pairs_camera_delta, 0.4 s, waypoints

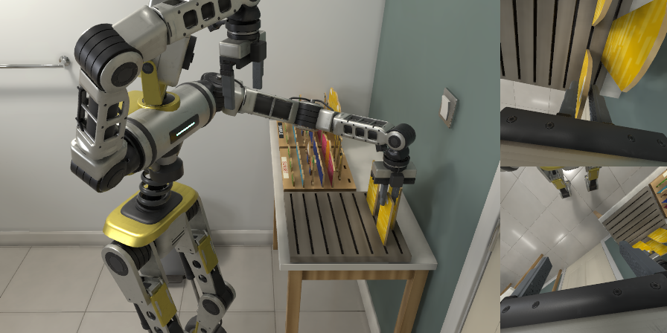R -12 -157 936, 1 84 54, 48 -48 74, 110. L 398 99 1271, 1 84 54, 100 0 -1, 19. Base. Camera 927, -1 -84 -54

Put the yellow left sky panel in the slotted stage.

R: position x=+0 y=+0 z=+0 | L: position x=+0 y=+2 z=+1 rotation rx=+0.0 ry=-0.4 rz=-0.3 grip=-19 | base forward=+0 left=+0 turn_left=+0.0
